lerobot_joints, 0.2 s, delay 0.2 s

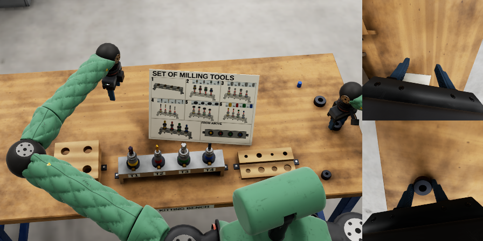R joints 88 70 -97 113 -95 81 -161, 682 -429 816, 0 0 -100, -40 92 0, 45. L joints 110 62 -111 95 -81 85 108, 803 476 952, 0 0 -100, 97 -23 0, 65. Torso joints 566. Base. Camera -387 272 2426, 57 -3 -82, -5 -100 0
{"right_j1.pos": 87.9, "right_j2.pos": 70.3, "right_j3.pos": -97.2, "right_j4.pos": 113.0, "right_j5.pos": -94.5, "right_j6.pos": 81.4, "right_j7.pos": -160.5, "right_grip.pos": 41, "left_j1.pos": 109.6, "left_j2.pos": 61.6, "left_j3.pos": -111.0, "left_j4.pos": 94.5, "left_j5.pos": -81.3, "left_j6.pos": 85.0, "left_j7.pos": 107.5, "left_grip.pos": 59, "t1.pos": 566.0, "forward.pos": 0.0, "left.pos": 0.0, "turn_left.pos": 0.0}

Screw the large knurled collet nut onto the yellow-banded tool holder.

{"right_j1.pos": 88.6, "right_j2.pos": 70.3, "right_j3.pos": -96.5, "right_j4.pos": 113.3, "right_j5.pos": -93.8, "right_j6.pos": 82.5, "right_j7.pos": -160.9, "right_grip.pos": 32, "left_j1.pos": 109.6, "left_j2.pos": 61.6, "left_j3.pos": -111.0, "left_j4.pos": 94.5, "left_j5.pos": -81.3, "left_j6.pos": 85.0, "left_j7.pos": 107.5, "left_grip.pos": 59, "t1.pos": 566.2, "forward.pos": 0.0, "left.pos": 0.0, "turn_left.pos": 0.0}
